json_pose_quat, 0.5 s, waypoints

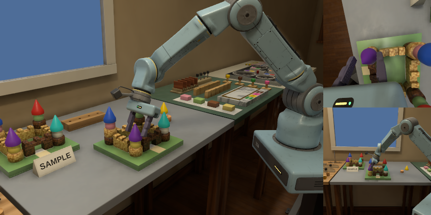R 673 119 103, 31 39 -87, 79 -61 1, 51. Camera 609 892 439, -4 -94 -33, -100 4 1
{"arm": {"position": [0.673, 0.119, 0.103], "rotation": [0.108, -0.867, -0.428, -0.231], "gripper": 0.051}}

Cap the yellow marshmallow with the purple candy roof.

{"arm": {"position": [0.643, 0.117, 0.198], "rotation": [0.114, -0.868, -0.427, -0.228]}}
